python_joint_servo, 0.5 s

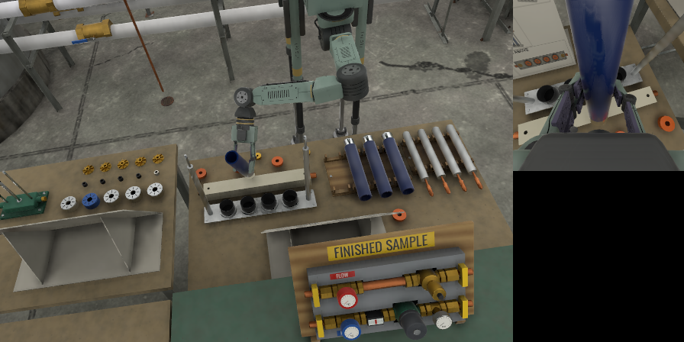R joints -2 102 97 112 -54 -83 -99, 663 -420 867, 66 -21 -72, -29 -96 1, 46. Torso joints 618. Base. Camera 1564 -307 2007, -61 -5 -79, 10 99 -13
arm.servo_j([-0.040, 1.772, 1.686, 1.957, -0.947, -1.450, -1.727])
arm.gripper.move(0.046)
torso.move(0.618)
base.move(0.000, 0.000, 0.000)

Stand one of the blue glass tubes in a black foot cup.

arm.servo_j([0.146, 1.744, 1.835, 1.713, -0.597, -1.343, -1.774])
arm.gripper.move(0.036)
torso.move(0.617)
